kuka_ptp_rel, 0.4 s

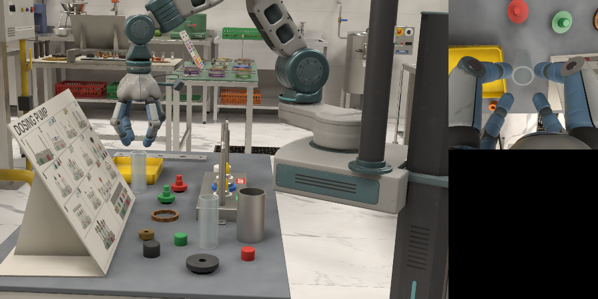R joints 27 -72 27 95 0 57 -29, 503 218 138, 1 1 -100, 29 96 1, 49, tips 0 -34 158, 34 0 158, 0 34 158, -34 0 158. Torso joints 594. Base. Camera -407 1343 463, 49 -84 -24, -86 -51 3

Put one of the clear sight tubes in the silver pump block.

PTP_REL {A1 2.44, A2 -2.75, A3 5.36, A4 -0.48, A5 0.05, A6 -4.82, A7 -0.18}
GRIP(48.7)
